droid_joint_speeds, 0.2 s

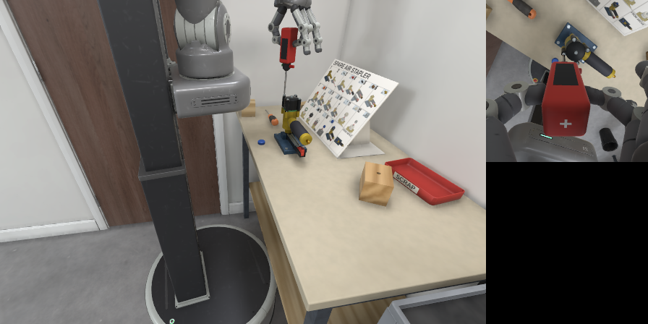R joints -63 -10 -34 131 -28 68 80, 365 141 1179, 1 -3 -100, 44 -90 3, 34, tips 0 -32 157, 30 95 176, 0 25 160, -30 94 176. Torso joints 860. Base. Camera -32 -681 1295, 22 81 -54, 96 -28 -1

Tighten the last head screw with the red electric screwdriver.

[0.00, 0.05, -0.01, 0.02, 0.05, -0.08, 0.00, 0.87, 0.000, 0.000, 0.000, 0.000, 0.000, 0.000, 0.000, 0.000, 0.000, 0.000, 0.000, 0.000, 0.000, 0.000, 0.000, 0.00]
